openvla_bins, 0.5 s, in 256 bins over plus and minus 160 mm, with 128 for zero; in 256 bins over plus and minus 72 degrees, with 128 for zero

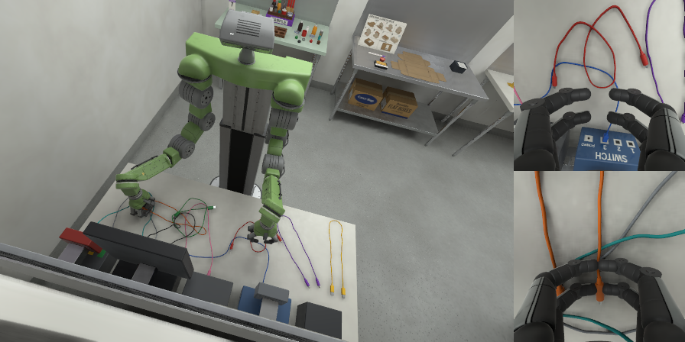R -547 195 1159, -6 60 80, -36 73 -58, 0, tips 19 -8 130, 18 6 131, -18 10 129, -18 -11 129. L 18 298 1034, -14 62 78, 99 13 8, 22, tips 19 20 131, 18 -19 130, -18 -19 131, -18 19 130. Base. Camera 1124, 14 -57 -81

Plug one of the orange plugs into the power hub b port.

139 112 104 132 116 130 0 128 128 128 128 128 128 128 128 128 128 128 128 128 128 128 128 128 128 45 128 128 128 128 128 128 128 128 128 128 128 128 128 128 128
